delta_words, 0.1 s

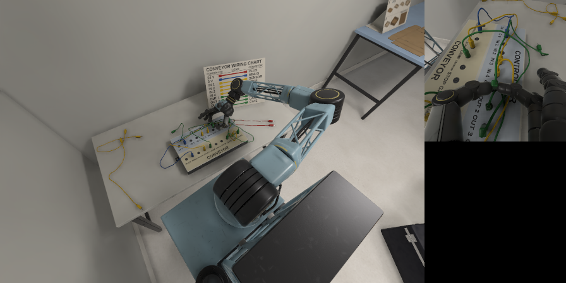R 5 895 677, -55 68 -49, -66 0 75, 7, tips 0 -18 157, 30 95 176, 0 13 161, -30 94 176. Base. Head -37 58. Camera 976, 0 85 53, 100 0 0

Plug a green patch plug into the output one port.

R down 4 close 7t500508496i500500500m500488493r500500500 B500500500
